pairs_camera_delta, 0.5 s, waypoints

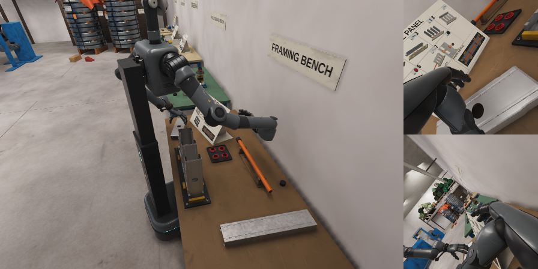R 227 -108 1286, -93 -16 32, 36 -55 75, 96, tips 17 -18 119, 30 111 121, 6 112 122, -19 112 118. L -196 -99 1723, 3 82 57, -99 -3 10, 96, tips 17 18 119, 30 -111 121, 6 -112 122, -18 -112 118. Base. Camera 984, -3 -82 -57

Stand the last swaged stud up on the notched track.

R: position x=+0 y=+0 z=+0 thumb thumb_x=+0 thumb_y=+0 thumb_z=+0 index index_x=+0 index_y=+0 index_z=+0 middle middle_x=+0 middle_y=+0 middle_z=+0 ring ring_x=+0 ring_y=-1 ring_z=+0 | L: position x=+2 y=+35 z=+28 rotation rx=+0.0 ry=+0.4 rz=+0.3 thumb thumb_x=+0 thumb_y=+0 thumb_z=+1 index index_x=+0 index_y=+0 index_z=+0 ring ring_x=+0 ring_y=+0 ring_z=+0 | base forward=+0 left=+0 turn_left=+0.0
